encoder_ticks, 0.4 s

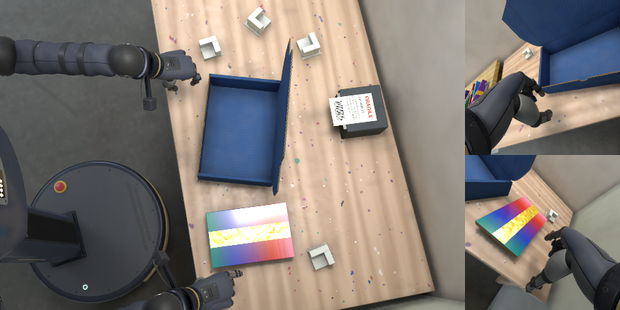R joints -17 17 7 119 17 -66 2, 405 -302 108, 1 0 -100, 100 0 1, 72, tips 15 -12 123, 15 105 124, 6 44 74, -10 40 66, -21 39 59. L joints 1 20 -20 111 4 -70 27, 474 190 111, 1 0 -100, -100 0 -1, 20, tips 15 -22 124, 15 -71 125, 6 -43 75, -10 -40 66, -21 -39 60. Torso joints 859. Base. Camera 449 -262 1266, 7 20 -98, 95 -31 1
1857,2240,2126,3398,2242,1303,2076,72,15,-12,123,15,105,124,6,44,74,-10,40,66,-21,39,59,2063,2278,1819,3306,2091,1247,2352,20,15,-22,124,15,-71,125,6,-43,75,-10,-40,66,-21,-39,60,859,0,0,2048

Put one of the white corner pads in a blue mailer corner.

1855,2240,2127,3401,2242,1303,2076,72,15,-12,123,15,106,124,6,44,75,-10,40,66,-21,39,60,2061,2278,1819,3310,2091,1246,2353,20,15,-22,124,15,-71,125,6,-44,74,-10,-41,66,-21,-39,59,859,94,0,2053
